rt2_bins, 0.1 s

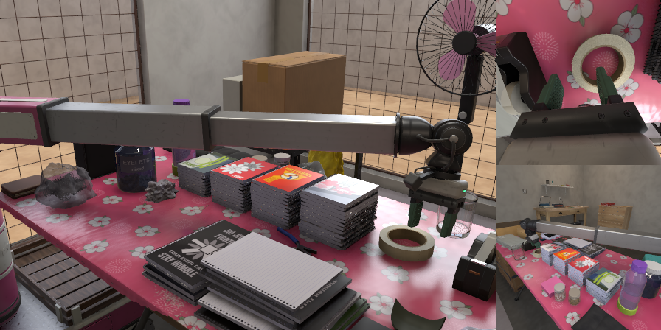R 472 -1178 68, -24 -1 -97, 0 100 -1, 56. Camera -403 -1467 512, 70 63 -35, 67 -74 0

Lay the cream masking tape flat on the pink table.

0 128 128 125 128 128 128 103
